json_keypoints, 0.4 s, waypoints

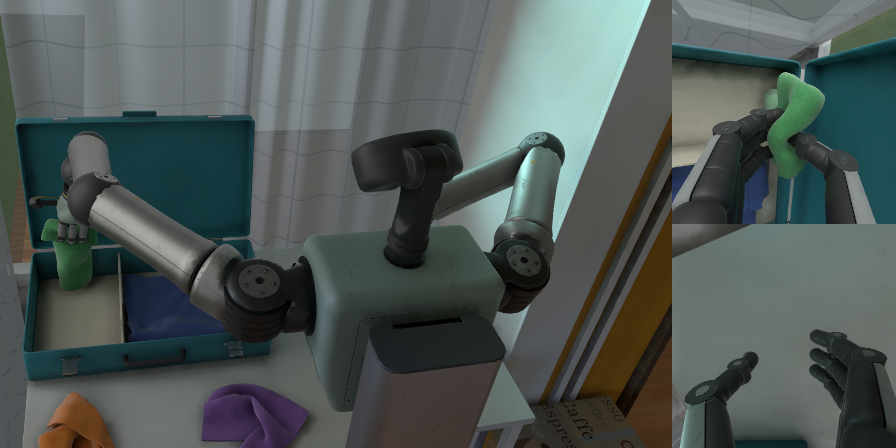R 379 -238 164, 10 -20 -97, -98 16 -14, 59, tips 0 -39 145, 23 38 147, 0 38 146, -23 38 147. L 698 554 209, 31 16 -94, 95 -2 31, 9, tips 0 11 142, 23 -9 145, 0 -16 147, -23 -10 145. Base. Camera -753 440 1320, 75 -29 -59, -27 -95 13
{"right": {"points": [366.4, -214.0, 280.9, 417.7, -244.1, 169.3, 340.1, -231.2, 158.4], "thumb": [0.0, -39.4, 145.0], "index": [23.0, 37.9, 146.7], "middle": [0.0, 37.6, 146.5], "ring": [-23.0, 37.6, 146.7]}, "left": {"points": [661.0, 534.6, 321.1, 711.5, 553.9, 213.0, 683.8, 554.6, 204.1], "thumb": [0.0, 10.7, 142.4], "index": [23.0, -8.6, 144.8], "middle": [0.0, -16.1, 146.7], "ring": [-23.0, -9.7, 144.8]}, "base": [0.0, 0.0, 0.000]}

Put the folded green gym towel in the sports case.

{"right": {"points": [366.3, -214.0, 281.0, 417.9, -243.9, 169.5, 339.6, -230.9, 158.5], "thumb": [0.0, -39.8, 145.0], "index": [23.0, 38.2, 146.7], "middle": [0.0, 38.5, 146.5], "ring": [-23.0, 38.4, 146.8]}, "left": {"points": [568.3, 541.2, 211.1, 596.6, 555.6, 94.9, 576.9, 555.6, 91.8], "thumb": [0.0, -9.9, 131.3], "index": [23.0, 1.4, 140.8], "middle": [0.0, 0.6, 140.3], "ring": [-23.0, -0.2, 140.8]}, "base": [0.1, 0.0, 0.000]}
